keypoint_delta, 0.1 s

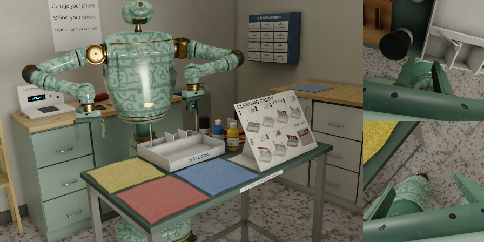R -455 496 1548, 2 99 -16, -100 1 -9, 110. L 43 451 1721, 1 100 -1, -79 0 -61, 32. Base. Camera 610, -1 27 96, 100 5 0

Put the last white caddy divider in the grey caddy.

R500500500500500500500500500 L538501527502500502502499502 B500500500
